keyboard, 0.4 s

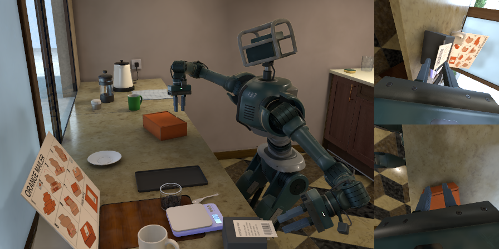R -38 515 1632, -1 99 -13, -87 -7 -48, 28. L 279 601 820, -88 47 0, -47 -88 -1, 30. Base. Camera 692, 0 34 94, 100 0 0

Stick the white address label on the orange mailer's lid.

L> a26
